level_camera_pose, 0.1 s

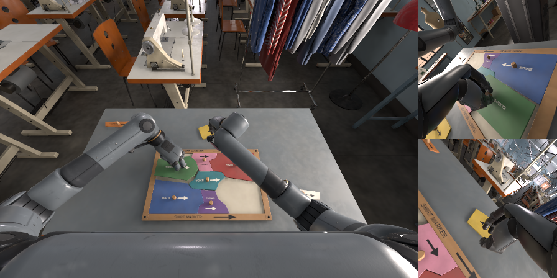R 30 596 428, -2 100 4, -35 -4 93, 19, tips 17 29 123, 25 65 125, 6 65 125, -13 40 66. L -139 604 274, 4 100 -2, -87 4 49, 5, tips 16 -37 123, 24 -58 124, 6 -60 124, -14 -42 56. Base. Head 0 56. Camera 663, 0 83 56, 100 0 0
R507649357498600504465496593019t500500500i500500500m500500500r500500500 L465651319504600498413504549005t500500500i500500500m500500500r500500500 B500500500 E500500

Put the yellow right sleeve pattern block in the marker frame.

R509649367500600504504496600019r500500499 L465653318504600497413505550000t502488496i500506498m500505498
